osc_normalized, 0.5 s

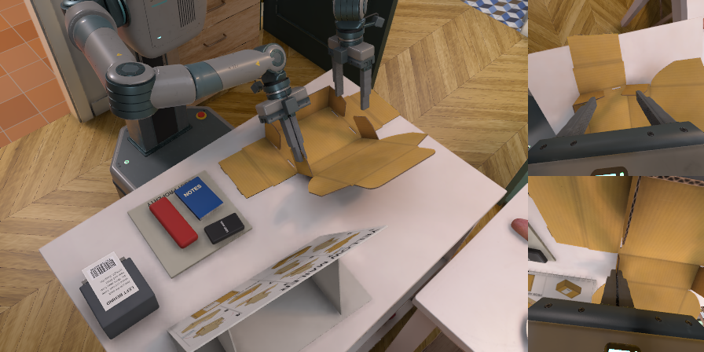R 708 -53 73, 62 -11 -78, 17 99 0, 2. L 677 183 105, 29 -5 -96, 94 -16 29, 94. Base. Camera 1186 -677 1021, -42 43 -80, 69 72 3

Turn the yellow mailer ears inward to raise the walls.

[-0.082, 0.015, -0.012, -0.046, -0.297, -0.001, 1.00, 0.044, -0.013, -0.059, 0.048, 0.320, 0.009, -0.49, 0.000, 0.000, 0.000]
